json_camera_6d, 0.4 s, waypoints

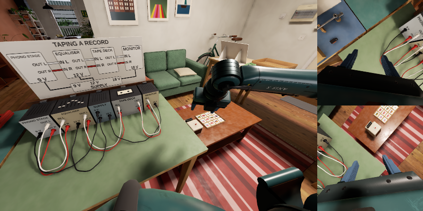R 189 14 457, 9 44 89, 97 15 -18, 70. L -510 179 259, -39 60 70, 43 -55 71, 70. Base. Camera 479, 0 -79 -62
{"right": {"position": [0.189, 0.014, 0.457], "rotation": [0.215, -0.886, 0.412, 0.972, 0.154, -0.176], "gripper": 0.070}, "left": {"position": [-0.510, 0.179, 0.259], "rotation": [-0.813, -0.582, 0.038, 0.430, -0.554, 0.713], "gripper": 0.070}, "base": [0.000, 0.000, 0.000]}

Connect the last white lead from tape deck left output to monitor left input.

{"right": {"position": [0.197, 0.022, 0.456], "rotation": [0.243, -0.882, 0.405, 0.964, 0.174, -0.201], "gripper": 0.070}, "left": {"position": [-0.510, 0.179, 0.259], "rotation": [-0.809, -0.587, 0.044, 0.438, -0.551, 0.710], "gripper": 0.070}, "base": [0.000, 0.000, 0.000]}
